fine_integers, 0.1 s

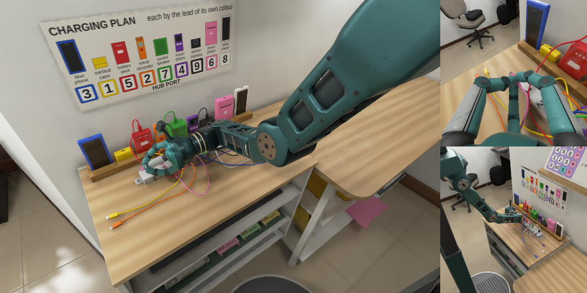R 511 198 94, 45 74 -50, 53 -67 -52, 2, tips 0 -2 146, 11 6 151, -11 6 151. Base. Camera 10 283 592, 61 -42 -67, -55 -83 1
51127,19801,9363,-21781,-4141,-8629,216,0,-240,14619,1110,641,15111,-1119,646,15107,0,0,0

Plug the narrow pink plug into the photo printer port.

50373,18967,11513,-22144,-5359,-9064,888,0,659,14033,-1381,-796,13334,1396,-805,13275,4,0,-1
